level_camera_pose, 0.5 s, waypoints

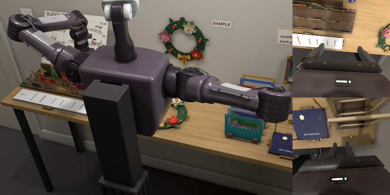R 578 1134 1063, 9 97 22, 92 1 -40, 27. L -410 1032 1631, 0 100 0, 92 0 -40, 110. Base. Camera 1242, -7 60 80, 99 11 0
R645784516509597522592501460027 L398758658500600500592500460110 B500500500

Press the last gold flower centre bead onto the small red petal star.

R652801513510597522592500460027
